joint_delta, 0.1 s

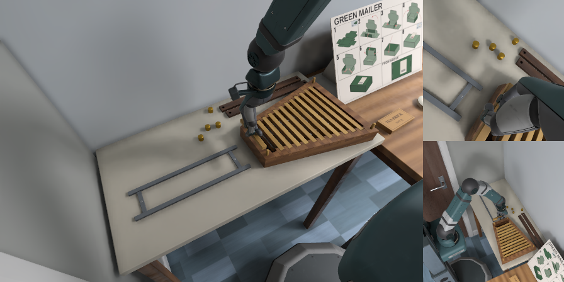R joints -8 37 115 24 18, 469 82 86, -55 11 -83, 82 -13 -56, 0, tips 31 59 110, 21 42 64, 5 40 112. Torso joints 686. Base. Camera 142 357 594, 58 -25 -78, -49 -87 -9

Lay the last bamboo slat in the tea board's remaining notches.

R538507503496462500t498500500i500501500m500500500 B500500500
